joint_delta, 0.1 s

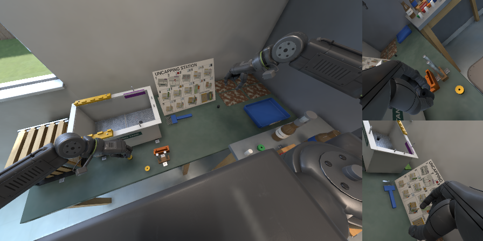R joints 85 95 -81 119 100 -57 -12, 424 -358 367, 0 0 -100, 82 58 0, 21, tips 13 16 105, 13 63 105, 5 36 62, -8 34 55, -18 33 50. L joints 43 66 -69 123 88 -52 -44, 350 158 181, -1 -1 -100, -1 100 -1, 10, tips 13 -29 104, 20 -52 106, 5 -51 105, -8 -36 47, -18 -35 43. Torso joints 784. Base. Head -19 57. Camera 118 -24 715, 51 -18 -84, -33 -94 0

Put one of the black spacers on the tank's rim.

Rt500500500i500501500m500500499r500500500l500500500 L584468532501582398491490t502485495i498509497m500506498r500500500l500500500 B500500500 E500500
